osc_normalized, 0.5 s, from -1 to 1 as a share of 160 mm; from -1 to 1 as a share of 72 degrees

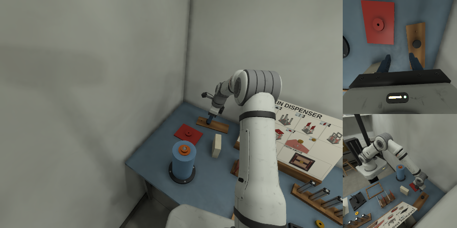R 690 134 140, 2 12 -99, 99 -17 0, 52. Base. Camera 1 174 829, 67 21 -71, 30 -95 0

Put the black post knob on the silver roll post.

[0.382, -0.151, -0.278, -0.084, 0.011, 0.073, 0.06, 0.000, 0.000, 0.000]
